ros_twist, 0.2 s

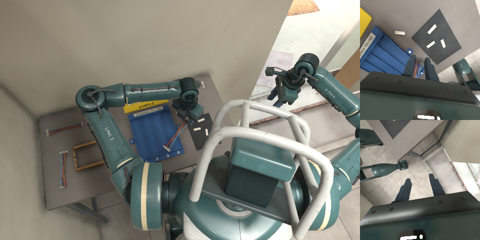R 417 -217 958, -8 23 -97, 99 -8 -10, 46. L 381 99 887, -3 -2 -100, -61 -79 4, 24. Base. Camera -102 134 1812, 46 0 -89, 0 -100 1

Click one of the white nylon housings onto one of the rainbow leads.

right_twist: {linear: {x: 0.062, y: 0.121, z: -0.002}, angular: {x: 0.91, y: 0.80, z: -1.09}}
right_gripper: {position: 0.046}
left_twist: {linear: {x: 0.055, y: -0.036, z: 0.087}, angular: {x: -0.82, y: -0.46, z: -1.15}}
left_gripper: {position: 0.000}
cmd_vel: {linear: {x: 0.000, y: 0.000}, angular: {z: 0.00}}
